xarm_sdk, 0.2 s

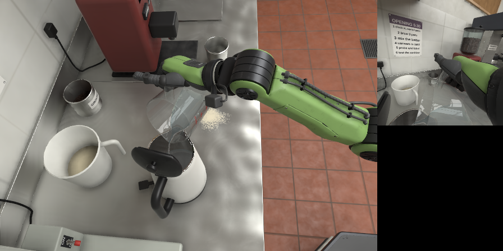R 788 -336 1212, 57 14 -81, 66 -67 35, 0, tips 65 95 79, 22 44 61, 5 46 58, -12 43 51. Camera 635 7 1706, 15 -48 -87, -99 -10 -11
arm.set_servo_cartesian([787.8, -336.4, 1212.2, 156.6, -28.5, 56.3])
arm.set_gripper_position(0)
arm.move_thumb(65.5, 94.8, 79.2)
arm.move_index(22.2, 44.4, 61.0)
arm.move_middle(4.7, 46.4, 58.0)
arm.move_ring(-12.3, 43.2, 51.2)

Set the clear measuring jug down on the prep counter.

arm.set_servo_cartesian([781.2, -334.9, 1214.1, 157.5, -30.4, 54.9])
arm.move_thumb(63.7, 95.3, 79.2)
arm.move_index(23.0, 45.8, 57.5)
arm.move_middle(4.7, 47.6, 55.4)
arm.move_ring(-12.3, 44.6, 49.2)
